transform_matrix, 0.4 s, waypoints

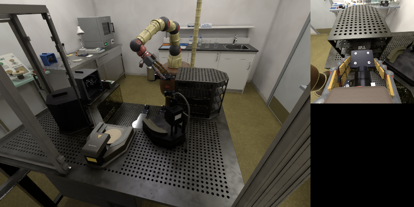R 662 222 495, -22 66 -72, 95 31 0, 78. Base. Camera 1482 682 882, -69 -46 -55, -54 84 -4
matrix: -0.225 0.950 -0.216 0.662 0.680 0.312 0.664 0.222 0.698 0.002 -0.716 0.495; gripper: 0.078
base: 0.000 0.000 0.000

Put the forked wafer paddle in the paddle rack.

matrix: -0.224 0.950 -0.220 0.640 0.673 0.314 0.670 0.286 0.705 0.002 -0.709 0.495; gripper: 0.055
